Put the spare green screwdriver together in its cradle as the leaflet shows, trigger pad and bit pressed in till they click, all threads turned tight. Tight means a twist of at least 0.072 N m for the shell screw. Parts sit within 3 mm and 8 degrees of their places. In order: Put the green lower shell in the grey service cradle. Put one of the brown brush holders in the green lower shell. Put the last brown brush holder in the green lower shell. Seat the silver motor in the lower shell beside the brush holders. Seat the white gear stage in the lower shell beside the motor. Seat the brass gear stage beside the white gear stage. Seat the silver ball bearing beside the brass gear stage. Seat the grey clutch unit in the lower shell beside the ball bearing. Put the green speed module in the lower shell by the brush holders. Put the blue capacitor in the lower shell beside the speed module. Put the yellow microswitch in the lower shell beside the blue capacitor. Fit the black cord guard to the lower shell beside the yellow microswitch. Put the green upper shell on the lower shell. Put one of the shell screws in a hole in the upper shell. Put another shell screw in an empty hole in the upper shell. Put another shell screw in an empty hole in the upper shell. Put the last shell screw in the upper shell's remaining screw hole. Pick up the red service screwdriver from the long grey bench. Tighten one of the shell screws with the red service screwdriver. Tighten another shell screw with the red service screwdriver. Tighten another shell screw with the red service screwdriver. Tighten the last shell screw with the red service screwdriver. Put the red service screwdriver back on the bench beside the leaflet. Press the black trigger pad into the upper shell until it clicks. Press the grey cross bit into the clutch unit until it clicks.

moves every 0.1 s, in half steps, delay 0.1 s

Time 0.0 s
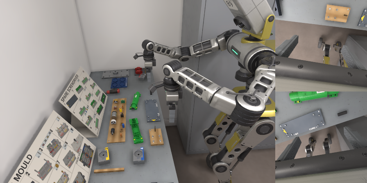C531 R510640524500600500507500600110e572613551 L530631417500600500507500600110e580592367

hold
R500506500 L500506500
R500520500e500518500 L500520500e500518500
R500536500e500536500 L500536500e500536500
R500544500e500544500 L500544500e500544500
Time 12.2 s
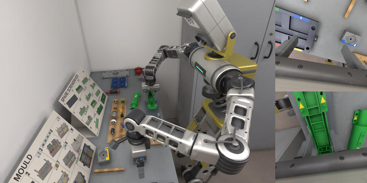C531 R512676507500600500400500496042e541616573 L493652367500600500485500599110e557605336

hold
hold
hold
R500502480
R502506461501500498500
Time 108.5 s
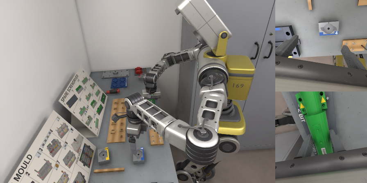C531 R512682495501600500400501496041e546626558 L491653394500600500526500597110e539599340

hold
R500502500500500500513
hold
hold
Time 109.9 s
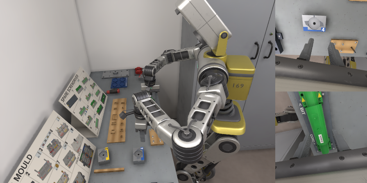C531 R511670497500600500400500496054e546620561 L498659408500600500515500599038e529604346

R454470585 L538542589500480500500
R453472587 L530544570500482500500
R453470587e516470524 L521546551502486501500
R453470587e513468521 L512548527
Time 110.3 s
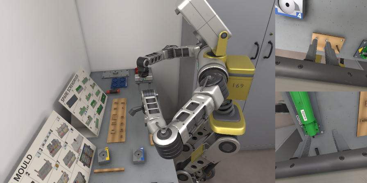C531 R500662517501600500400501496054e550614568 L506670429500600499499501600021e517614358

R454470585 L503544508
R455472583 L500528500
R458474576
R466480562499502502500
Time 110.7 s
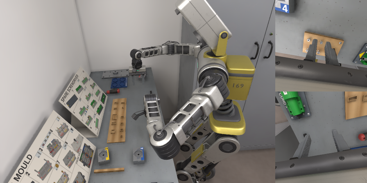C531 R490656535501600500400501496054e552608571 L508678432500600500496500600021e517619361

R477486542
R488492523
hold
hold
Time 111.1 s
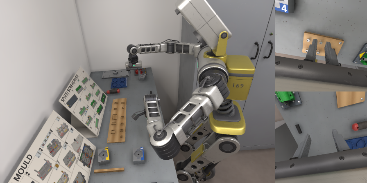C531 R485653545500600499400500496054e552606571 L508679432500600500496500600021e517619361

hold
hold
L498510499e497496503
L497522501498500499500
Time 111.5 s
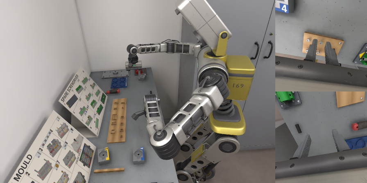C531 R485653545500600500400500497054e552606571 L508678432500600500496500600021e517619361

L497526501
L500524500
L500514500
hold
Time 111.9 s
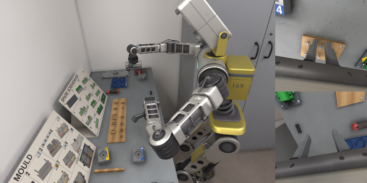C531 R485653545500600500400500497054e552606571 L507683432500600499496501600021e516620362

hold
L500500500500500500486
hold
hold
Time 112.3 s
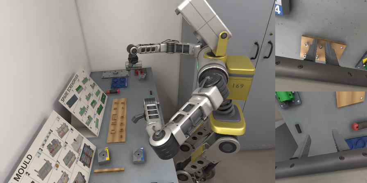C531 R485653545500600500400500497054e552606571 L507684432500600499496501600016e516620362

hold
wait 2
L500482500
L500462500
L500444500
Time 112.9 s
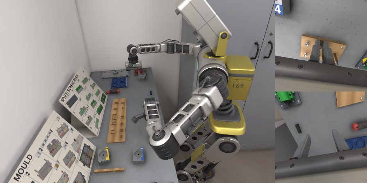C531 R485653545500600500400500497054e552606571 L507683432500600499496501600008e516619362

L500438504
L498444523
L499456548
L498476575
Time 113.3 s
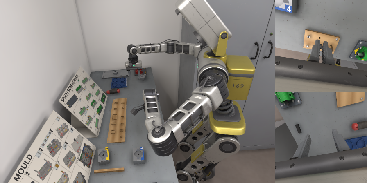C531 R485653545500600500400500497054e552606571 L507670434500600500496500600008e514616363

L496492594
L497500601
L497502601
L498502600
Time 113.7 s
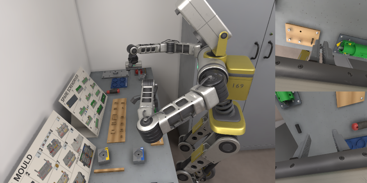C531 R485653545500600500400500497054e552606571 L507667453500600499496501600008e504619381

L497504592
L497520566502500501500
L498538539
L501546518
